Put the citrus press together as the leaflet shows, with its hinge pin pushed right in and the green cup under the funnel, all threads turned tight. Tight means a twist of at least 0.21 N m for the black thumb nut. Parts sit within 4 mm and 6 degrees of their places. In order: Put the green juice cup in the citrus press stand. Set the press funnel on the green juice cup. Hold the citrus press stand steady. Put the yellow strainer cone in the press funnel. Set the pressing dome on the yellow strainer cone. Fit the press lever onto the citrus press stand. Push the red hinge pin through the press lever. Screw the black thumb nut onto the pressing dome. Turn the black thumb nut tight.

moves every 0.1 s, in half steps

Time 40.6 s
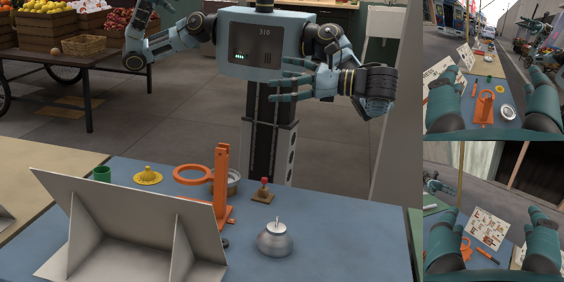C524 R458538583511507401406469487112t519434631i519566631m481566631r481434631e429600668 L542572502407507537535481592112t519566631i519434631m481434631r481566631e615599549

R501500503 L501498503
R501494503 L501494503
R501480503e500480500 L501480503e498480499
R501462503e500462500 L501462503e498462499
R501446503e500448500 L501446503e498448499
R503442504e498442499 L502442505e496444498
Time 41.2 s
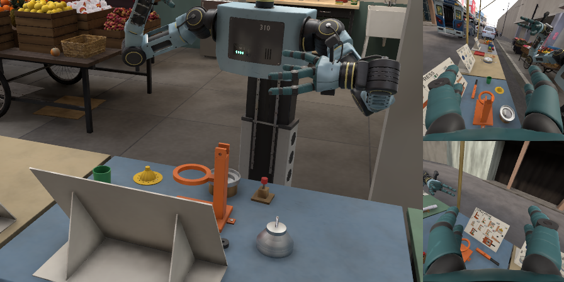C524 R458532583511507401406469487112t519434631i519566631m481566631r481434631e429594668 L542567502407507537535481592112t519566631i519434631m481434631r481566631e615594549

R501446503e500448500 L501446503e498446499
R501460503e504464500 L501460503e498456499
hold
hold
hold
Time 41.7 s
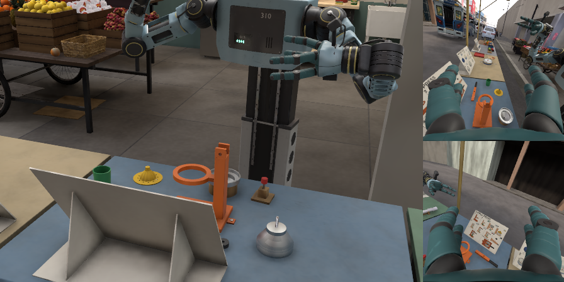C524 R458525583511507401406469487112t519434631i519566631m481566631r481434631e429587668 L542560502407507537535481592112t519566631i519434631m481434631r481566631e615586549

hold
R501500503
R503506490501494498500
R505520467503484495500e502504505
R505542436503472486500e505508513
R499572406503466477500e508514515
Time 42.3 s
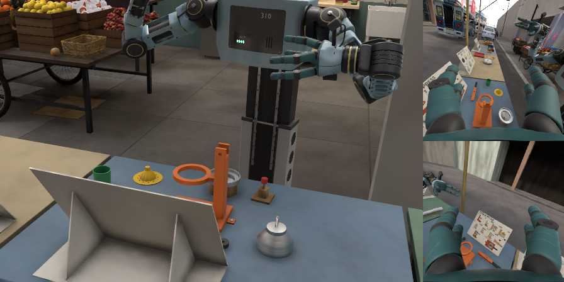C524 R459528578519508402406472479112t519434631i519566631m481566631r481434631e430588669 L543560502407507537535481592112t519566631i519434631m481434631r481566631e615586549

R485610381499468466500e513522520
R462658368497480456500e517526524
R434716367499500448500e522528533
R405782389507526450500e524528538
R385844430517550461500e524524541
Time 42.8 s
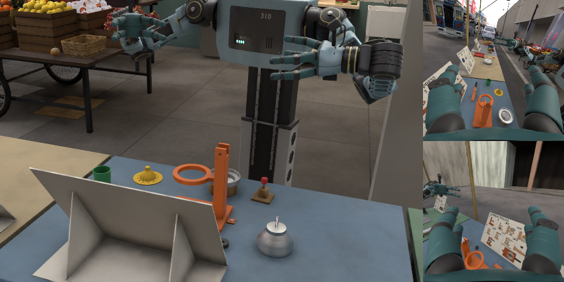C524 R450563551531499405405502469112t519434631i519566631m481566631r481434631e433593674 L542560502407507537535481592112t519566631i519434631m481434631r481566631e615586549

R380886490530566479500e523520545
R386894555542572496500e521512544
R404862609548566510500
R421804637551556518500
R444724626544540519500
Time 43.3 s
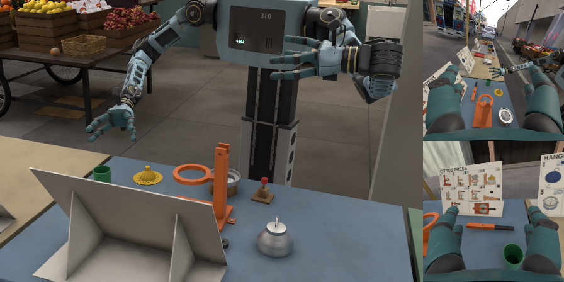C524 R427640559487523404402509515112t519434631i519566631m481566631r481434631e439598683 L542560502407507537535481592112t519566631i519434631m481434631r481566631e615586549

R467636591529526514500
R483564548
R493522519507506504500
hold
hold
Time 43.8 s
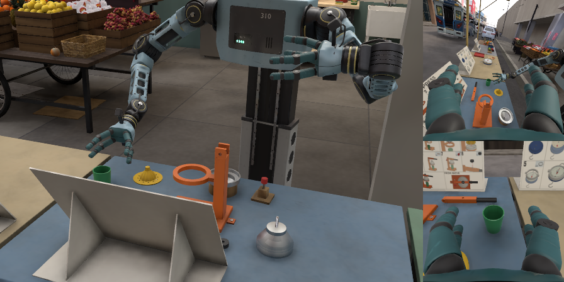C524 R423657571475534409404500527112t519434631i519566631m481566631r481434631e439597685 L542560502407507537535481592112t519566631i519434631m481434631r481566631e615586549

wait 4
R501498503
hold
hold
R499506497t500509500i500491500m500491500r500509500
R499518488t500512500i500488500m500488500r500512500
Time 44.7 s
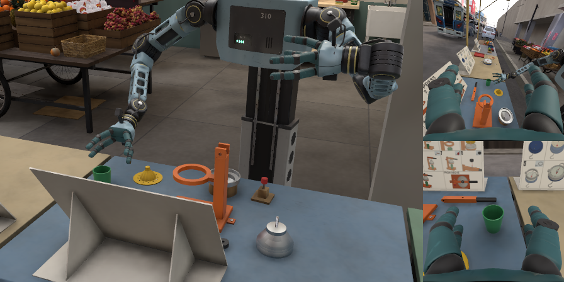C524 R423657571475534410404500527111t519436631i519564631m481564631r481436631e439597685 L542560502407507537535481592112t519566631i519434631m481434631r481566631e615586549

R496534476t500511500i500489500m500489500r500511500
R493548465t500511500i500489500m500489500r500511500
R488554461t500511500i500489500m500489500r500511500
R490556462t500511500i500489500m500489500r500511500
R492548467t500502500i500497500m500497500r500503500
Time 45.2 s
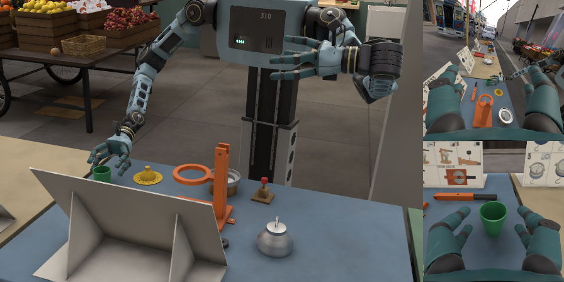C524 R421667563475534409404500527074t519456631i519546632m481546632r481454632e445606677 L542560502407507537535481592112t519566631i519434631m481434631r481566631e615586549

R495538473t500511499i500482499m500482499r500518499
R495526482t500503500i500496500m500496500r500504500
R496518489t500514498i500480497m500480497r500520497
Rt500497500i500504500m500504500r500496500
Ri500506500m500506500r500494500
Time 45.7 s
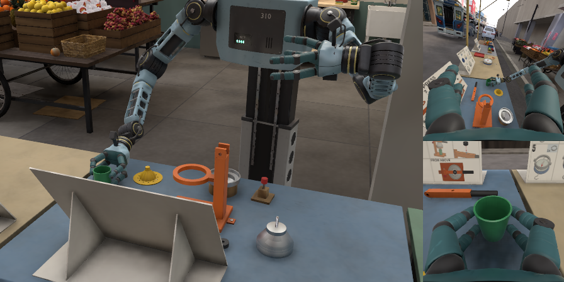C524 R420673559475534409404500527051t519466631i519533631m481531631r481468631e446609670 L542560502407507537535481592112t519566631i519434631m481434631r481566631e615586549

Rt500492500i500510500r500489500
Rt500497500i500505500r500495500
Ri500502500
hold
Rt500512500i500488500m500488500r500512500
hold
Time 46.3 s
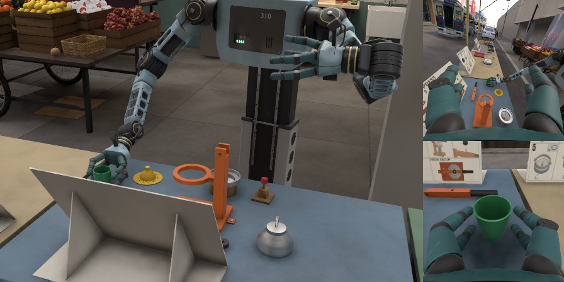C524 R420673559475534410404500527062t519461631i519539631m481538631r481461631e446609670 L542560502407507537535481592112t519566631i519434631m481434631r481566631e615586549

Rt500512500i500488500m500488500r500512500
Rt500503499i500496499m500496499r500504499
Rt500512497i500481495m500482495r500517495
Rt500522493i500466488m500468488r500531489
Rt500527491i500460483m500462483r500537484
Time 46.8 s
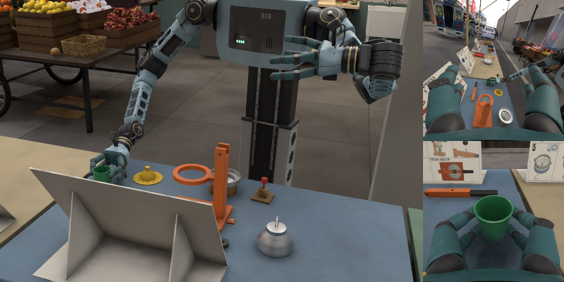C524 R420673559475534410404500527045t519470630i519531631m481529631r481471630e446609670 L542560502407507537535481592112t519566631i519434631m481434631r481566631e615586549

Ri500461484m500463484r500536485
R502490501498498499500t500525492
R504474502497496501500
R517454502495488502500
R540438504489478504500
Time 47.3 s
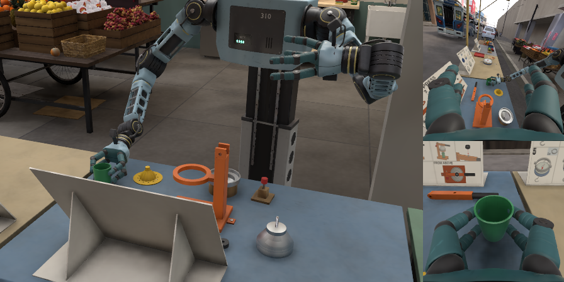C524 R420670559477533409403500525045t519470630i519531631m481529631r481472630e445607671 L542560502407507537535481592112t519566631i519434631m481434631r481566631e615586549

R573434500484468505500
R606442498481460506500
R628456489483454507500
R639472479488452507500
R643488468494450508500
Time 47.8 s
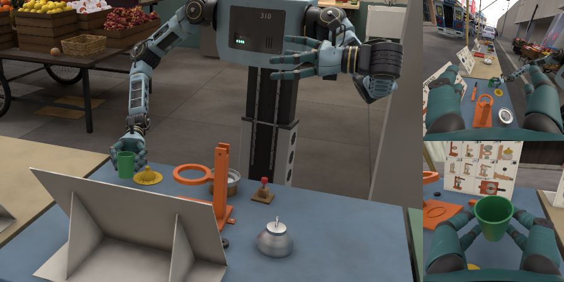C524 R442659557502522403400496498044t519470630i519531631m481529631r481472630e439601673 L542560502407507537535481592112t519566631i519434631m481434631r481566631e615586549

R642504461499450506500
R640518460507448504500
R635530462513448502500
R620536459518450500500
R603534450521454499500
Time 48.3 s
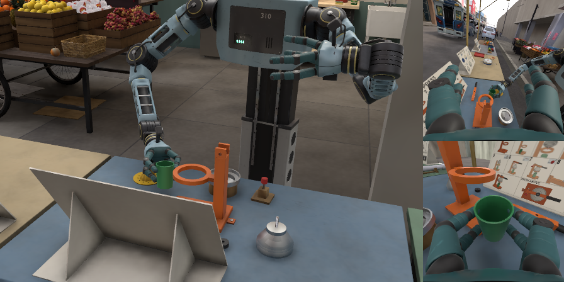C524 R472663548535527410408495462044t519470630i519531631m481529631r481472630e438601656 L542560502407507537535481592112t519566631i519434631m481434631r481566631e615586549

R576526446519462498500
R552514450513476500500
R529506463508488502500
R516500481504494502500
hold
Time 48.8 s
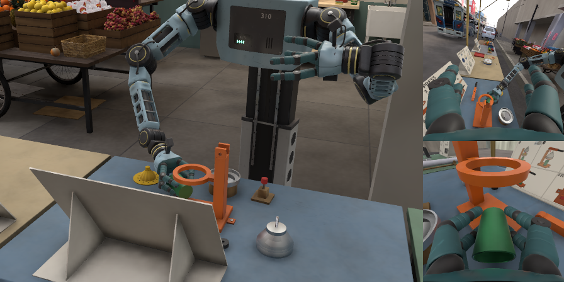C524 R483667538550534421416500446028t519477629i519522629m481520629r481480629e441597638 L543560502407507537535481592112t519566631i519434631m481434631r481566631e615586549

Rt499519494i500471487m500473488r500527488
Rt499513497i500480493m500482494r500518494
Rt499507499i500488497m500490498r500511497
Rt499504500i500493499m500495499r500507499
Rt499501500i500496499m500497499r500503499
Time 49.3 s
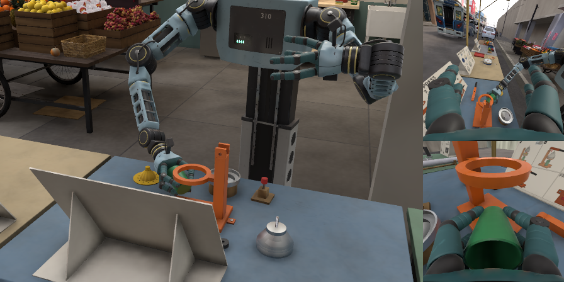C524 R483667538551534421416500446030t519477630i519523630m481522630r481478630e441597637 L543560502407507537535481592112t519566631i519434631m481434631r481566631e615586549

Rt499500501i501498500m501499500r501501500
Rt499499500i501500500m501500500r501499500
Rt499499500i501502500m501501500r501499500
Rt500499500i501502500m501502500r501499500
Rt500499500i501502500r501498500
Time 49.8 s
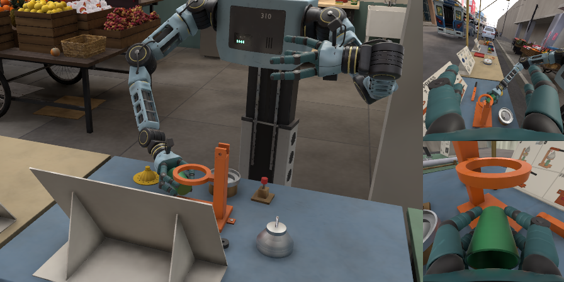C524 R483667538551534421416500446035t518474630i519526630m481525630r481475630e441597637 L543560502407507537535481592112t519566631i519434631m481434631r481566631e615586549

Rt500501500i501498500m501498500r501502500
Rt500502500i500496500m501496500r501504500
R499498506t500504500i500493499m501493499r501507499
R491496518i500494499
R482490531504500502500t500502499i500497499m501496499r501504499
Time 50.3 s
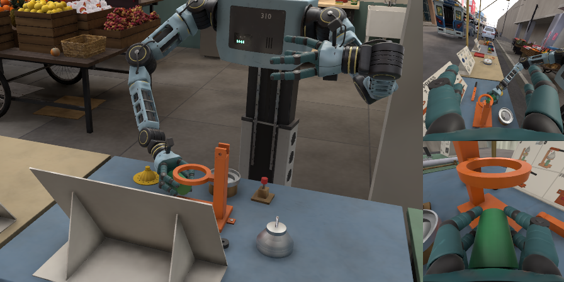C524 R483667539551534421416500446033t519475631i519525630m481524631r481475631e440596638 L543560502407507537535481592112t519566631i519434631m481434631r481566631e615586549

R478484545512502512500t500501499i500499499m501498499r501502499
R484478555524502528500i500499500m501499500r501501500
R505470563537502538500t500500501i500499500r501500500
R528466565549502546500t500501500m501498499r501502499e467462535
R542468565554504549500t500502500i500496499m501496499r501504499e481472511
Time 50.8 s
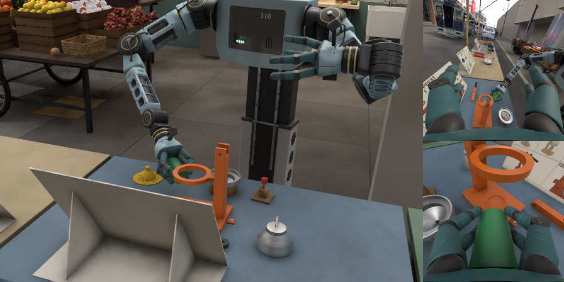C524 R481663550540557429415493447035t519474631i519525630m481525631r481474631e432589647 L542560502407507537535481592112t519566631i519434631m481434631r481566631e615586549

R545476567559504547500i500497499m501497499r501503499e494478479
R525488566563506544500t500501500i500498500m501498500r501502500
R505502563567506540500i500499500m501499500r501501500
R484516555569506536500t500499500i500499500m501500500r501500500
R475526546571504533500i500500499m501500500r501500500
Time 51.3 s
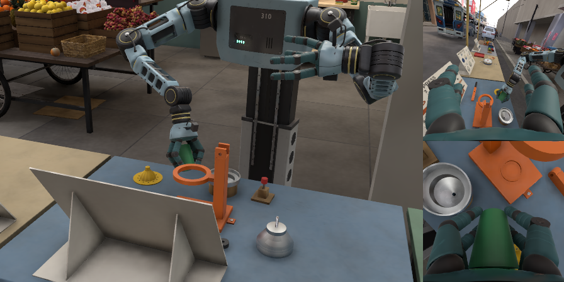C524 R485662564514592463416491447035t519474631i519525631m481525631r481474631e432584640 L543560502407507537535481592112t519566631i519434631m481434631r481566631e615586549

R477538529571504528500i500501500
R486544515565502523500t500501500i500499500m501498500r501502500
R495546506546502516500t500504499i500495499m500494499r500506499
R501538503526500511500t500505499i500493499m500492498r500507498
R500524504t500506499i500492499m500491498r500508498
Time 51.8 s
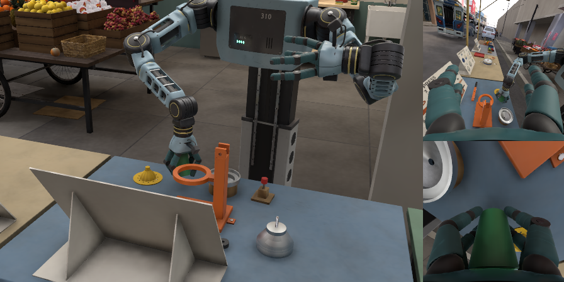C524 R482671568499600502416500446033t519475630i519525630m481524631r481475631e441586625 L543560502407507537535481592112t519566631i519434631m481434631r481566631e615586549

R500512504t500504500i500495500m500494499r500505499
Rt500502500i500497500m500496500r500503500
Rt500501500i500498500m500498500r500502500
Ri500499500r500501500
Rt500501500m500499500
Ri500500499r500501500
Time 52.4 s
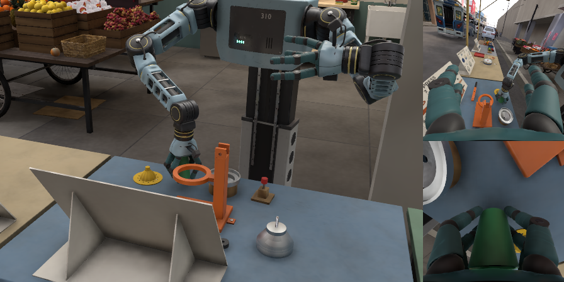C524 R482673568498600503416500446034t519475631i519525631m481525631r481475631e443586624 L543560502407507537535481592112t519566631i519434631m481434631r481566631e615586549

Rt499500500
Rm500499500r500500499
Rm500500499
Rr500499500
Ri500500501
R499502502502500501500m500499500r500501501
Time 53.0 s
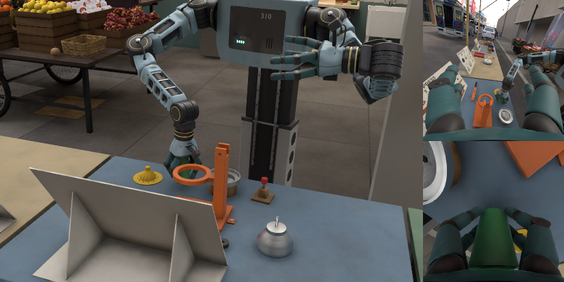C524 R482673568498600503416500446035t518474631i519526631m481526631r481473631e443586624 L543560502407507537535481592112t519566631i519434631m481434631r481566631e615586549

R499506502505500503500t500501500i500498500m500497500r500502500
R499514502509500504500
R499520502510502507500m500498500
R500520500508500506500i500499500r500501500
R500518500506500505500m500499500
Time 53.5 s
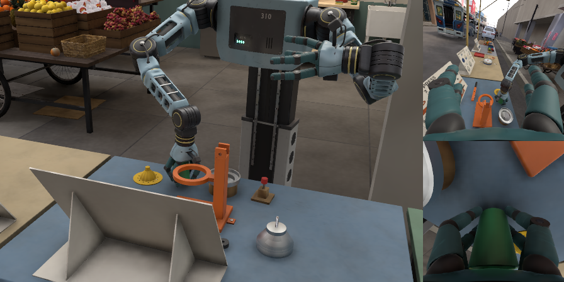C524 R482677568495599510415500447035t518474631i519525631m481525631r481474631e446588621 L543560502407507537535481592112t519566631i519434631m481434631r481566631e615586549

R499512502i499500500
R498510504
Rm500499500
Rr499500500
R501500503
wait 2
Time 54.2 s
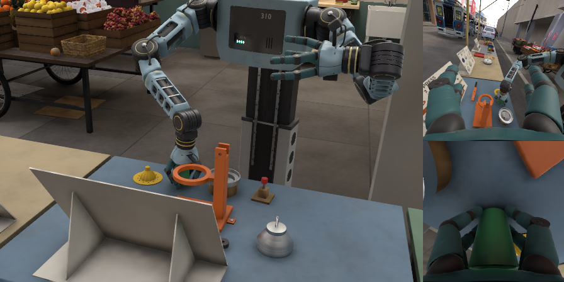C524 R482678568494599511415500447035t518474631i519526631m481526631r481474631e448589620 L543560502407507537535481592112t519566631i519434631m481434631r481566631e615586549

hold
Rt501500500
Rt501500500m500499500
Rt500499500i500501500m500501500r500499500
Rt499496500i500504500m500504500r500496500
Rt499494500i500506500m500507500r500494500
Rt500483500i500517500m500517500r500483500
hold
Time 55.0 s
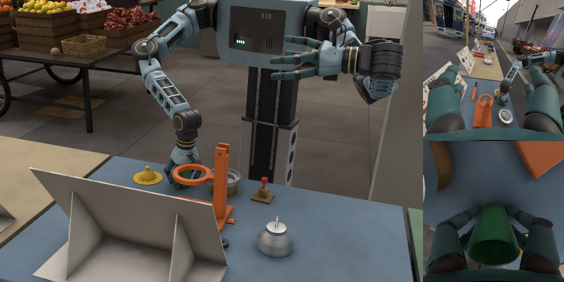C524 R482678568494599511415500447051t518466632i519533631m481533632r481467631e448589620 L543560502407507537535481592112t519566631i519434631m481434631r481566631e615586549

hold
hold
hold
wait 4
R498492504498500499500t500501500i500498500m500499500r500501500
R498486504495500497500t500505500i500492500m500493500r500507500
